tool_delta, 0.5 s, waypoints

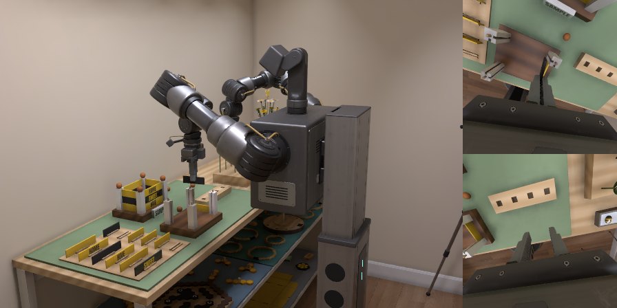R -8 537 2004, 0 100 0, 46 0 89, 37. L -151 547 1757, 0 100 0, 31 0 95, 3. Base. Camera 727, 0 25 97, 100 2 0

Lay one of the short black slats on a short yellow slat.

R500499500 L480524517499500518497 B500500500
